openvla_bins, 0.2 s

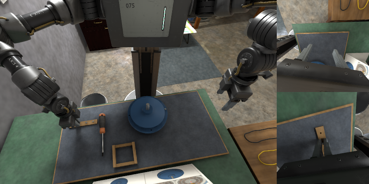R -305 156 686, 4 58 81, -16 -80 58, 8. L 338 30 548, 3 58 81, -10 81 -58, 69. Base. Camera 672, -4 -58 -81

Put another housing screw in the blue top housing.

128 128 128 128 128 128 0 128 128 128 128 128 128 161 128 128 128
